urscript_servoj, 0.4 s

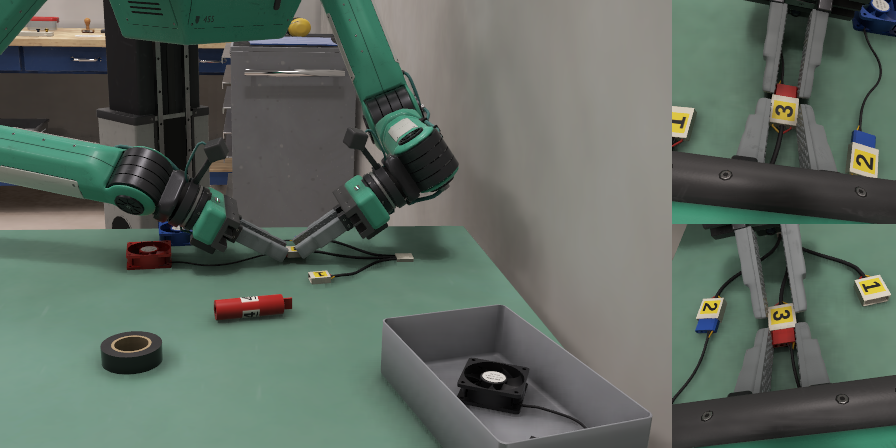R joints -24 40 -14 120 -112 30 -46, 406 -199 17, 56 67 -49, 76 -65 0, 20. L joints 30 -1 -50 74 77 -87 97, 431 -170 23, -53 -63 -57, -76 65 0, 23. Torso joints 762. Base. Camera 1173 -978 394, -62 73 -30, 76 65 2
servoj([-0.4200, 0.6972, -0.2384, 2.0889, -1.9593, 0.5239, -0.8013]) # right
rq_move(209) # right
servoj([0.5297, -0.0130, -0.8674, 1.2833, 1.3402, -1.5108, 1.7007]) # left
rq_move(203) # left
set_torso([0.762])
set_base([0.000, 0.000, 0.0000])

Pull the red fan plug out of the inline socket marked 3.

servoj([-0.4367, 0.7119, -0.2302, 2.0927, -1.9384, 0.5107, -0.8155]) # right
rq_move(255) # right
servoj([0.5319, -0.0091, -0.8635, 1.2822, 1.3432, -1.5141, 1.6979]) # left
rq_move(255) # left
set_base([0.000, 0.000, 0.0003])
